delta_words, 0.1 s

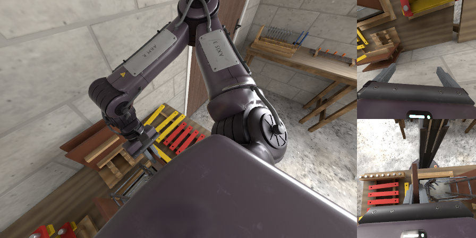R -87 449 152, 38 87 -32, -63 -1 -77, 12. L -557 321 17, -13 97 22, -86 0 -51, 110. Base. Camera 755, 0 80 60, 100 0 0

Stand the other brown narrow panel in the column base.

R left 1 down 1 near 1 close 12 L right 0 tipaway 0 B500500500
